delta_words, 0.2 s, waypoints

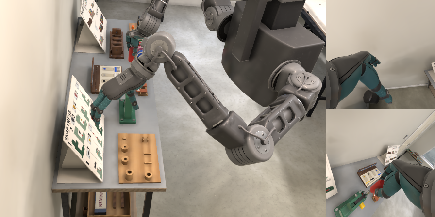R -35 949 1481, 0 100 0, -53 0 85, 14, tips 15 26 125, 15 66 126, 6 44 74, -10 41 66. L -49 677 754, 0 100 0, 90 0 43, 96, tips 15 12 123, 21 -106 124, 4 -106 125, -13 -107 122. Base. Camera 1319, 8 65 75, 99 -12 0

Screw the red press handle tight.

R right 0 cw 22 close 14t502518495i503484495m500500496r500500496 L right 0 B499500500
